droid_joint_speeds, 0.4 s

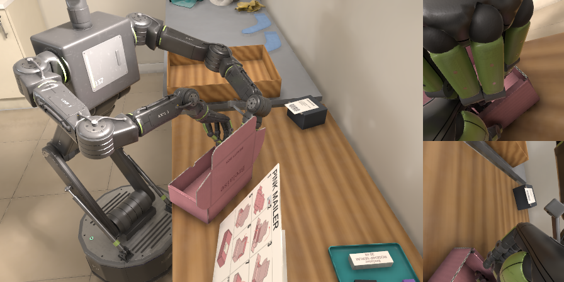R joints 79 13 -90 93 61 -55 -9, 482 93 885, 37 -13 -92, 7 99 -11, 0, tips 13 52 116, 21 44 123, 2 49 124, -13 50 122, -26 51 108. L joints 70 25 -81 59 109 -69 -75, 541 98 814, 0 3 -100, 17 99 3, 3, tips 15 -39 122, 20 -57 124, 4 -56 123, -12 -55 122, -28 -58 109. Torso joints 400. Base. Camera 1003 -678 1639, -46 64 -62, 83 56 -3

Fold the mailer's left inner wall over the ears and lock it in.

[0.02, -0.03, -0.03, -0.03, 0.00, 0.02, 0.02, 0.99, -0.009, -0.051, 0.016, 0.008, 0.030, 0.014, 0.000, 0.009, 0.006, 0.000, 0.000, 0.000, 0.000, 0.000, 0.000, 0.00, 0.00, 0.00, 0.00, 0.00, 0.00, 0.00, 1.00, 0.000, 0.000, 0.000, 0.000, 0.000, 0.000, 0.000, 0.000, 0.000, 0.000, 0.000, 0.000, 0.000, 0.000, 0.000, -0.001, 0.000, 0.000, 0.000]
